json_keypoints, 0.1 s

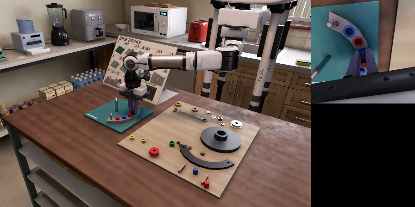R 785 -212 42, 0 0 -100, -14 99 0, 13. Base. Camera 1441 361 536, -73 -51 -46, -58 81 2
{"arm": {"points": [784.7, -211.9, 162.1, 787.2, -228.0, 42.0, 782.5, -195.2, 42.1]}, "base": [0.0, 0.0, 0.000]}

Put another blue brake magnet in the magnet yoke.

{"arm": {"points": [784.8, -211.9, 162.4, 788.0, -232.9, 42.3, 781.9, -190.2, 42.4]}}
